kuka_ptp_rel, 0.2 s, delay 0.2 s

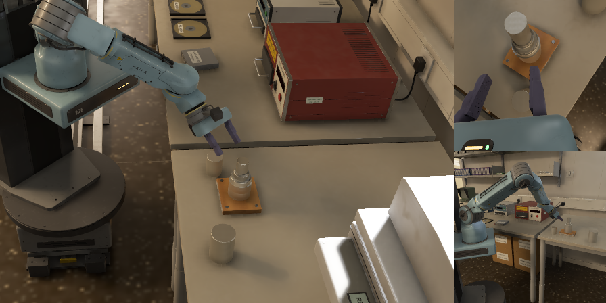R joints 41 55 61 112 -140 50 -93, 681 -17 126, 75 -5 -66, -6 -100 1, 58. Torso joints 420. Base. Camera 1343 -964 1130, -42 63 -66, 78 62 8

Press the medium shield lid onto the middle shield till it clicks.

PTP_REL {A1 0.54, A2 0.62, A3 -0.06, A4 2.24, A5 -0.40, A6 0.15, A7 0.00}
GRIP(61.9)
